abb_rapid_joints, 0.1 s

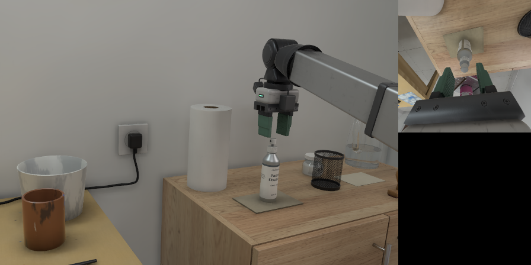R joints 54 102 229 232 0 -102 -9, 518 -793 186, 0 0 -100, -71 -71 0, 46. Camera 443 178 385, 26 -94 -22, -96 -27 5
MoveAbsJ [53.8,101.5,229.4,231.7,0.1,-101.6,-9.0], vmax, fine, tool0;
g_MoveTo 46.1;

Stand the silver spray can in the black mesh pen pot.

MoveAbsJ [53.8,100.4,227.8,230.1,0.1,-100.6,-9.0], vmax, fine, tool0;
